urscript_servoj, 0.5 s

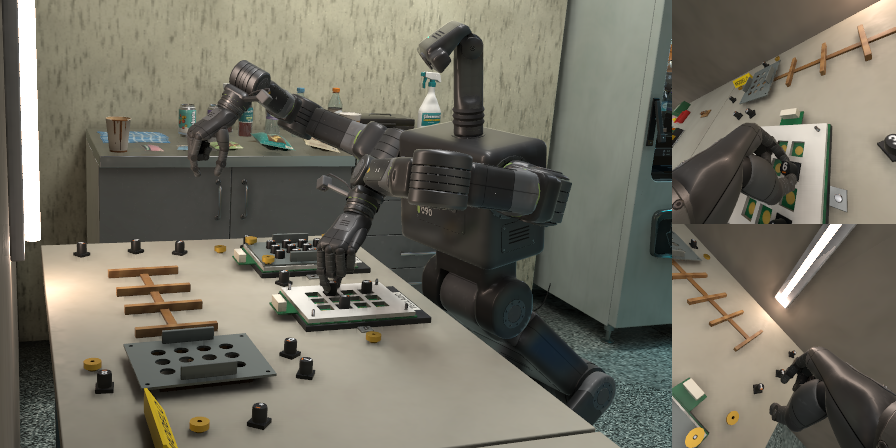R joints 134 80 -101 115 -95 80 -144, 451 -371 187, 0 0 -100, 100 0 0, 18, tips 15 24 125, 15 71 125, 6 44 74, -10 40 66, -21 39 59. L joints 110 16 -99 127 70 -104 133, 382 33 43, 0 0 -100, -91 -41 0, 7, tips 16 -31 124, 16 -61 125, 7 -45 62, -10 -43 56, -22 -42 51. Torso joints 207. Base. Camera 1280 1332 568, -55 -80 -25, -83 56 6
servoj([2.3474, 1.3973, -1.7636, 2.0152, -1.6550, 1.3934, -2.5187]) # right
rq_move(206) # right
set_thumb([0.015, 0.024, 0.125]) # right
set_index([0.015, 0.071, 0.125]) # right
set_middle([0.006, 0.044, 0.074]) # right
set_ring([-0.010, 0.040, 0.066]) # right
set_little([-0.021, 0.039, 0.059]) # right
servoj([1.9173, 0.2728, -1.7265, 2.2163, 1.2156, -1.8181, 2.3243]) # left
rq_move(235) # left
set_thumb([0.016, -0.031, 0.124]) # left
set_index([0.016, -0.061, 0.125]) # left
set_middle([0.007, -0.045, 0.062]) # left
set_ring([-0.010, -0.043, 0.056]) # left
set_little([-0.022, -0.042, 0.051]) # left
set_torso([0.207])
set_base([0.000, 0.000, 0.0000])

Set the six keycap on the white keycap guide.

servoj([2.0937, 1.4266, -1.8772, 1.8488, -1.5899, 0.9613, -2.6197]) # right
set_index([0.015, 0.070, 0.125]) # right
servoj([1.9389, 0.2698, -1.7504, 2.2158, 1.2249, -1.7915, 2.3331]) # left
rq_move(221) # left
set_thumb([0.015, -0.026, 0.124]) # left
set_index([0.016, -0.064, 0.125]) # left
set_little([-0.022, -0.042, 0.050]) # left
set_base([0.000, 0.000, 0.0001])
